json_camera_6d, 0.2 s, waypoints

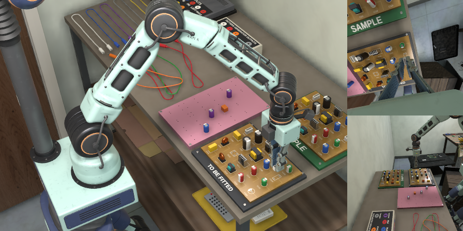R 296 136 1651, 7 72 69, 51 57 -65, 9. Camera 1312, -7 -73 -68
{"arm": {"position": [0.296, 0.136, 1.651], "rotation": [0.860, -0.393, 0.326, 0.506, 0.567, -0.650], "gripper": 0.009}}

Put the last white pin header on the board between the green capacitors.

{"arm": {"position": [0.299, 0.154, 1.666], "rotation": [0.860, -0.395, 0.323, 0.505, 0.565, -0.652], "gripper": 0.007}}
